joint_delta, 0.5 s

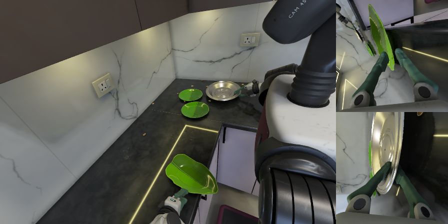R joints -29 58 42 0 48 -30, 233 -691 34, 88 -14 -45, -45 7 -89, 2. L joints -4 22 129 79 -96 34, 318 134 45, 1 -82 -58, -1 57 -82, 18. Torso joints 793. Camera 163 363 642, 45 -68 -58, -88 -45 -15

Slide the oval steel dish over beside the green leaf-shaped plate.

R487504514510498497498 L499501500501501499500
